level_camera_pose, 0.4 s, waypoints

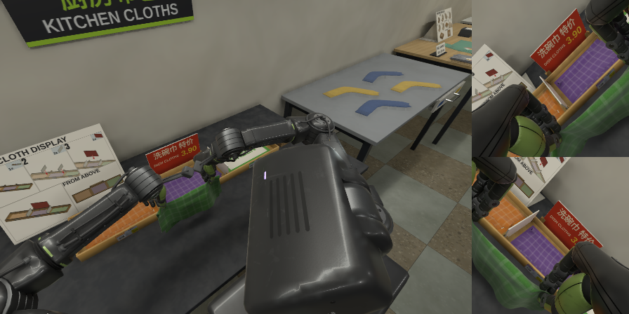R -109 571 534, 0 100 -1, -75 1 66, 1, tips 15 29 124, 20 44 123, 5 46 125, -13 47 122, -28 49 109. L -239 572 440, 0 100 0, 43 0 -90, 0, tips 15 -33 124, 20 -45 124, 4 -44 124, -13 -47 122, -28 -49 109. Base. Camera 764, -1 66 75, 100 2 0
R473643384500600499425501566001t500500500i500500500m500500500r500500500l500500500 L440643360500600500543500410000t500500500i500500500m500500500r500500500l500500500 B500500500

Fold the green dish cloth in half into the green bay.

R473643383500600499425501566000t501510498i499498499m499498499r500501500 Lt501493498i499504498 B500380498
